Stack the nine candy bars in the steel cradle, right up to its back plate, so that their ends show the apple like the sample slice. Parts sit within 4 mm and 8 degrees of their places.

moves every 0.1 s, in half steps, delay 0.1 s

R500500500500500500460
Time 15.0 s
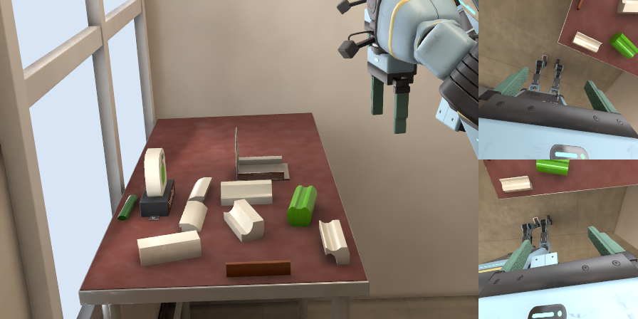C521 R578591606500600500487500599110e638553651 L566597530499600501487499599110e584564458

R502516507500502500460
R501542520500506500460
R499570534500512500460
R501594546500516500468e508556546
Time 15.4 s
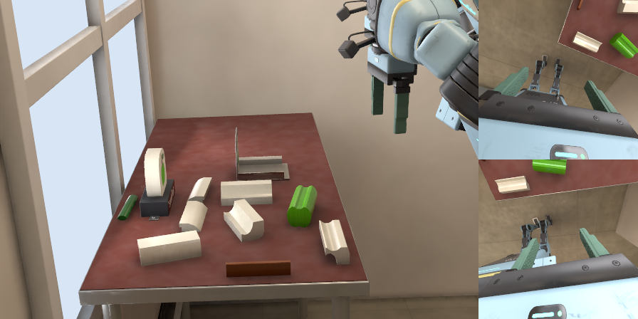C521 R578600610500600500492500600066e638559657 L566597530499600501487499599110e584564458

R502608550500518500500e511568549
R502608550500518500500e512572546
R502610550500520500500e517568539
R502608550499520502500e525552525
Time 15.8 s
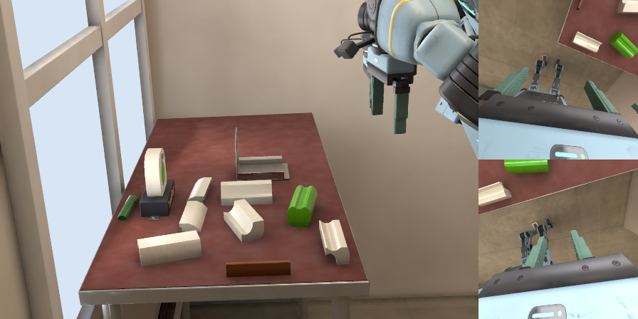C521 R579624621500600499506501600048e641574667 L566597530499600501487499599110e584564458

R494608543502522501500e518530516
R483610536502526501500e495516507
R466586517500528500500e462516509
R446550489500528500500e427534516
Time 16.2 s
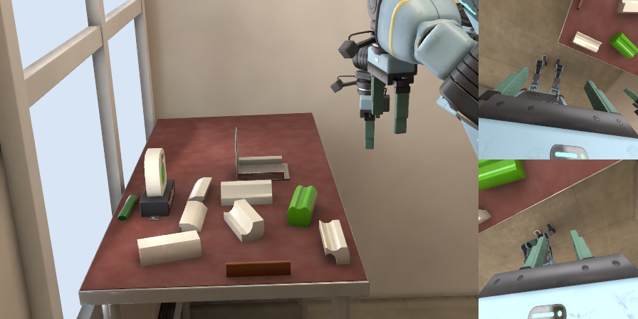C521 R575646628500600499524501597048e640580669 L566597530499600501487499599110e584564458

R435528474502528501500e403556518
R440518472502524501500e411564514
R456508476500518500500e434542504
R466504478500514500500e453504494
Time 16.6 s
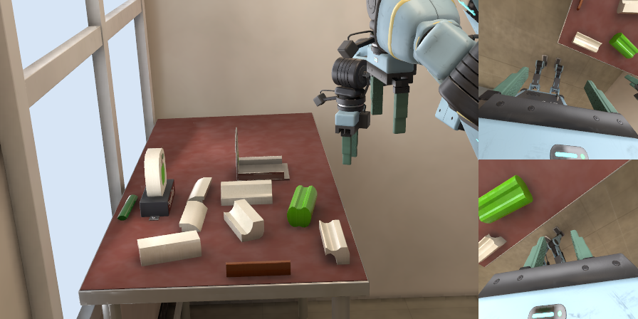C521 R563651623500600500541500591048e625589672 L566597530499600501487499599110e584564458

R468502479499512502500e462464481
R466502478500512500500e464438471
R466502478500512500500e465432465
R453502471499518502500e451436455
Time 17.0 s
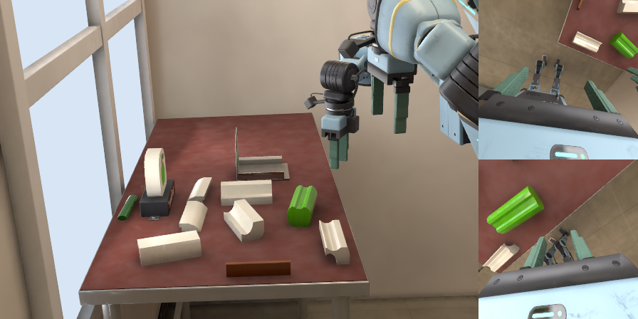C521 R555652618500600500551500586048e613580666 L566597530499600501487499599110e584564458

R434502459499526502500e428440442
R417506448500530500500e411452431
R406506439500534500500e405470426
R401506435499538502500
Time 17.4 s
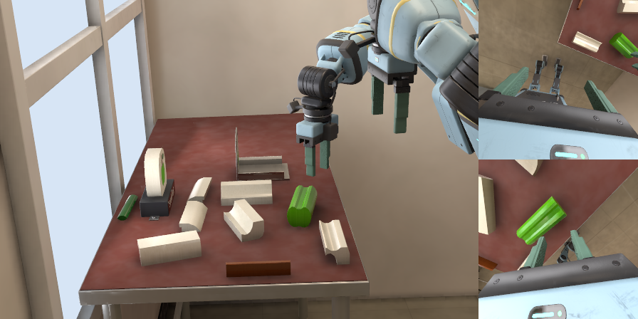C521 R541653609500600501566499575048e600570656 L566598530499600501487499599110e584564458

R399506434499538502500e409504425
R397506434499538502500e410536439
R396506436497538501500e416554445
R401504440497538501500e424560447
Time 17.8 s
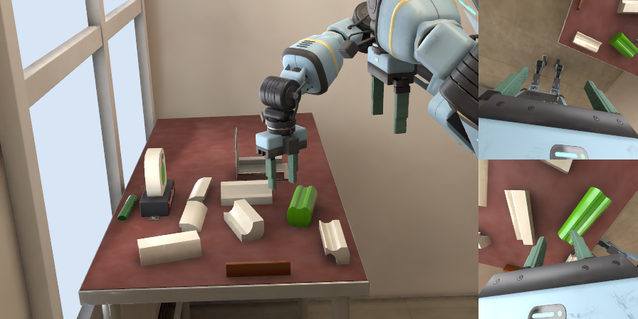C521 R519654595500600501585499553048e579572639 L566597530499600501487499599110e584564458

R419504449499532502500e441556453
R443502465499522502500e459542462
R472500485500512500500e479524481
hold
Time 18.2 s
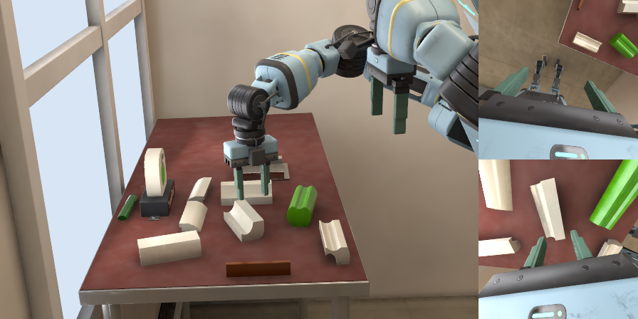C521 R503655585501600500594499533048e564584628 L566597530499600501487499599110e584564458

hold
R499500502
hold
hold
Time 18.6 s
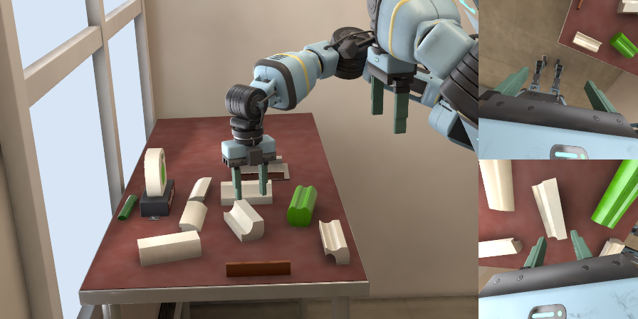C521 R503655585501600500594500533048e564584628 L566597530499600501487499599110e584563458

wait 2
R501500503
R502496507499504502500
R500494515499508502500
R500490522497510501500
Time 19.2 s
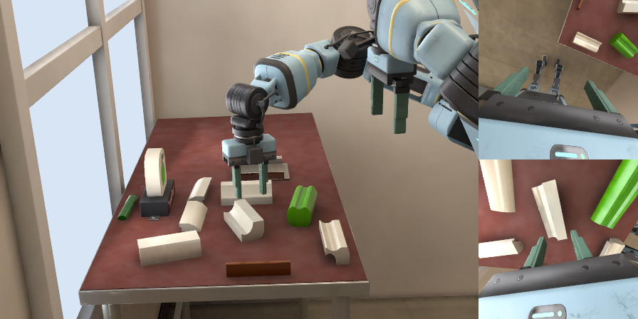C521 R503654586500600500595501531048e565584629 L566597530499600501487499599110e584563458

R502488529497512501500e515488517
R504486534496516500500e520484521
R506482539495520502500e523486528
R506480545493524502500e528486533
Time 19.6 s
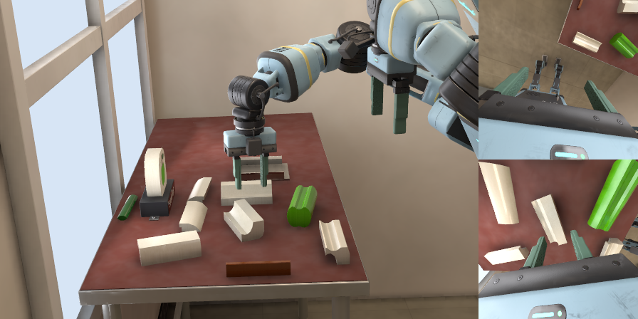C521 R503652593499600497598502521048e568582633 L566597530499600501487499599110e583564458

R508480550491526501500e531488536
R513480555491528501500e536490540
R517478556489532500500e541490544
R521482556485534500500e544492545
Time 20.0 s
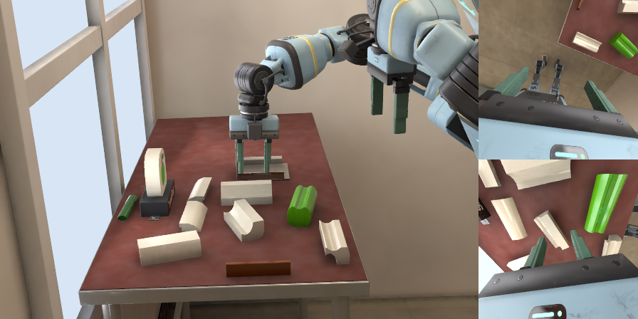C521 R507647606496599490600504496048e577579643 L566597530499600501487499599110e583564458

R523482556483536500500e550496548
R527486556479538498500e550502548
R528488550477540498500e556508550
R532492545474540496500e557516551
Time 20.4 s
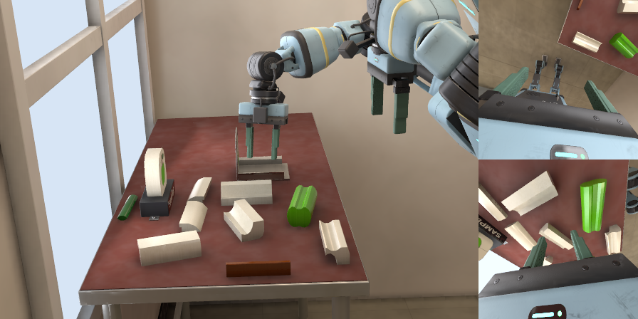C521 R511643616492597478596501471048e586578651 L566597530499600501487499599110e584564458

R536496540470540495500e560522549
R535500531466542493500e561528548
R537506521463540490500e560538545
R535506509459538488500e555546541
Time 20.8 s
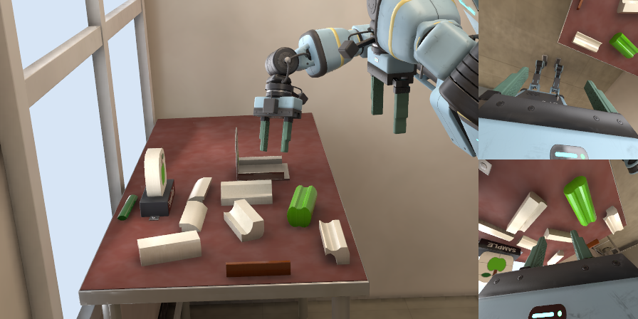C521 R520643624485589456579484442048e603585665 L566597530499600501487499599110e584564458

R532510500458536488500e552556538
R527508491457532489500e547564534
R522508487457526489500e543570528
R515506484462518492500
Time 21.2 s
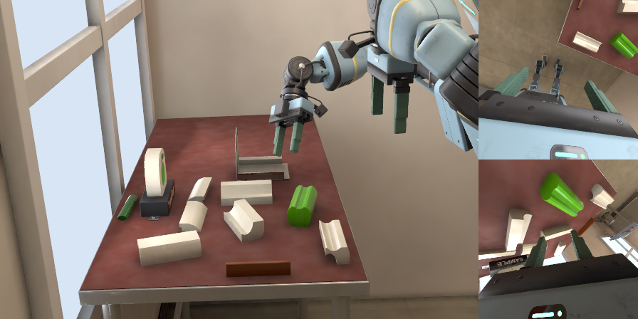C521 R526645623479574436563460433048e612595671 L566597530499600501487499599110e584564458

R508506480465512495500
R501502481470508499500
R494504483477502504500e503570499
R487504484484498509500
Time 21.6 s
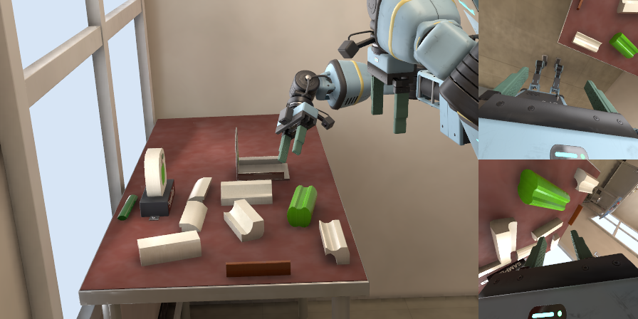C521 R527646619475557422556443441048e617613674 L566597530499600501487499599110e584564458

R479502481489494513500
R476504478493490517500
R472506474497488518500
R470506467500486517500
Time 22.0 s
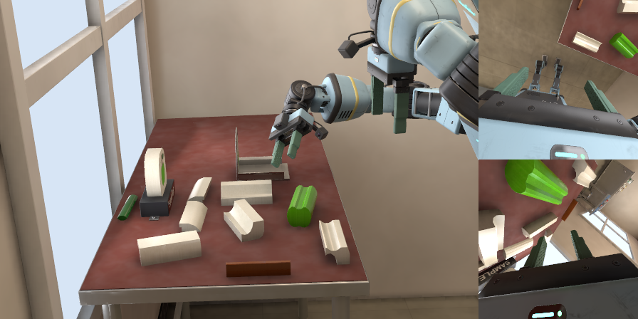C521 R522647614474548416566445449048e613627672 L566597530499600501487499599110e584564458

R473504459502482516500
R475506454506478517500
R477510450512476518500e445524465
R479512449517474517500e443512465
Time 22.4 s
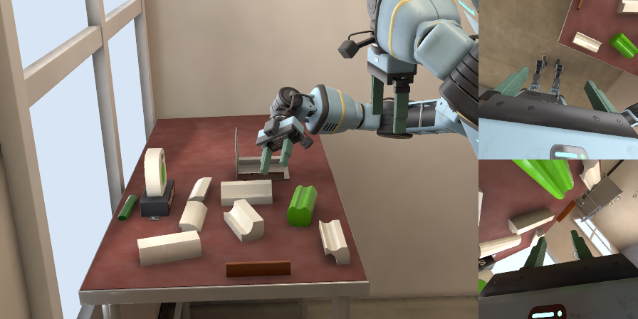C521 R516649604482548414579456458048e602639665 L566597530499600501487499599110e584564458

R483514450521472517500e443506465
R486516454524470516500e443500465
R486514458526468517500e444492463
R489510463530468516500e446486464
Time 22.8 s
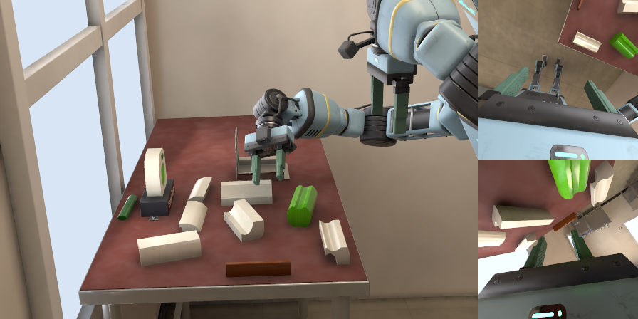C521 R513652593494560420592472472048e589640657 L566597530499600501487499599110e583564458

R491508468533468515500e447480464
R491506473533468515500e452476464
R489500479533470515500e454472465
R487496484532472512500e457468466
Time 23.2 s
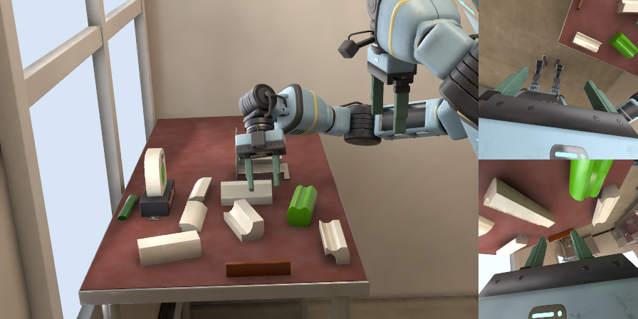C521 R510653586504577436599488492048e578636649 L566597530499600501487499599110e584564458

R487492489532474512500e461466468
R488484491532476512500e464464466
R489482496531478510500e469464469
R488480497529480509500e472464472
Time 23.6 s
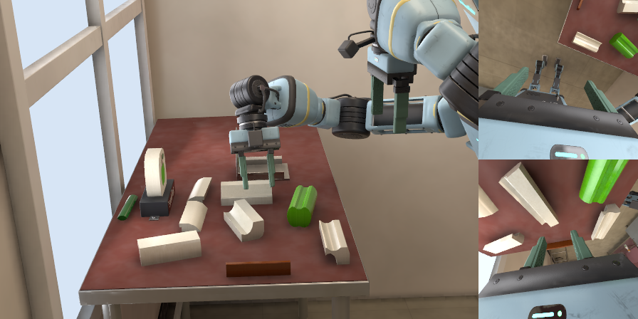C521 R508650584507591458599497510048e569629642 L566597530499600501487499599110e584564458

R487478501529482509500e476464473
R488476502527484508500e480466475
R490474503524486510500e483468478
R492476503523488507500e487472480
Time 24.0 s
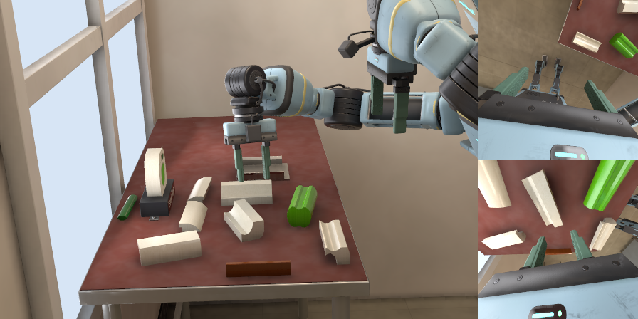C521 R505645584504598481597501525048e563619634 L566597530499600501487499599110e584564458

R491476505519490505500e490472483
R492478503517492505500
R494482504516494504500
R497482503512496503500
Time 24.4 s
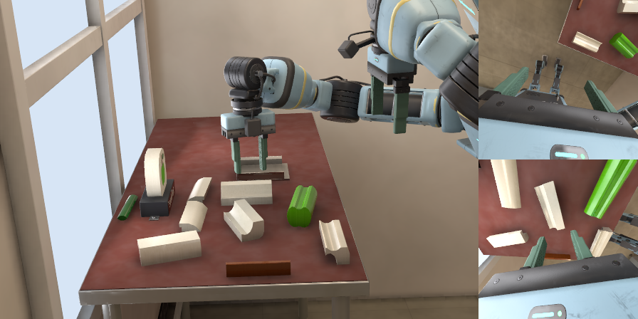C521 R503640585501600495595500531048e560614631 L566597530499600501487499599110e584564458

R497486503510496502500
R497490503506498502500
R499496502504500501500
hold
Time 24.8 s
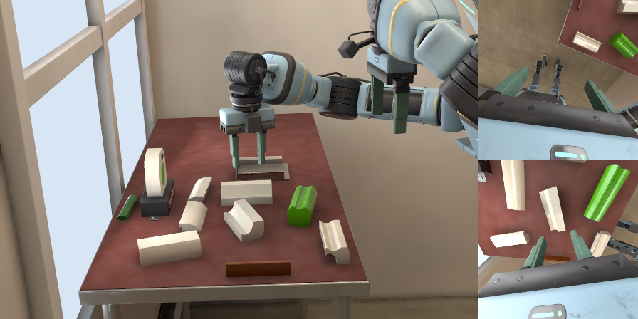C521 R503637585500600500595500533048e560612629 L566597530499600501487499599110e584564458

hold
hold
R500534500e507502514
R500568500e514508525
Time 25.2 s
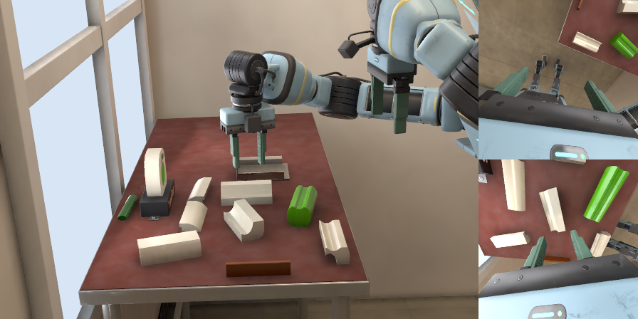C521 R503638585500600500594500533048e560612629 L566597530499600501487499599110e584564458

R499580502498500499500e514512525
R498574499
R500544500
R501514498
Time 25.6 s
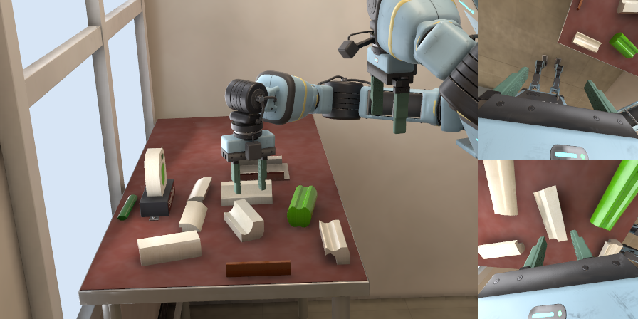C521 R503655585500600500594500533048e562614633 L566597530499600501487499599110e584564458

hold
R500500500
hold
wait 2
R500528504500498500500
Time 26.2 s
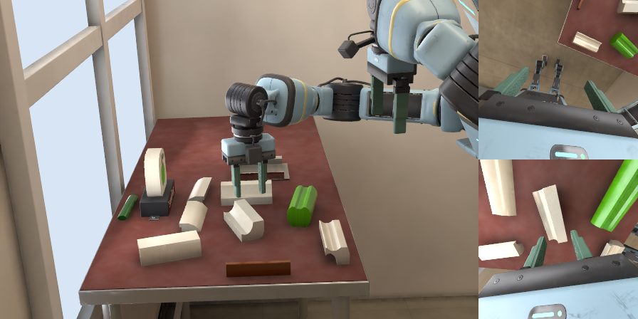C521 R503655585500600500594500533048e562615634 L566597530499600501487499599110e584564458

R498558510
R498570510
R497564507
R499542504
